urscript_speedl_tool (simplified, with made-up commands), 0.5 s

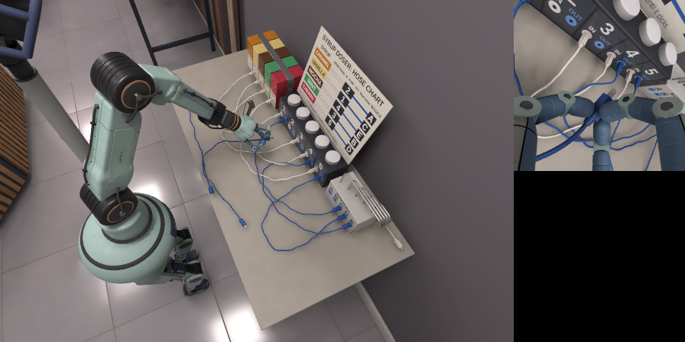R 29 910 659, 71 70 8, 37 -28 -89, 10, tips 0 -15 133, 8 4 129, -12 10 133. Base. Camera 1086, 0 87 49, 100 1 0

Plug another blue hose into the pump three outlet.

speedl(in_tool([0.032, 0.010, 0.058, 0.45, 0.20, -0.06]), a=5)
rq_move(255)
set_thumb([0.000, 0.002, 0.000])
set_index([-0.001, -0.002, 0.000])
set_middle([0.002, -0.002, -0.002])
set_base([0.000, 0.000, 0.000])
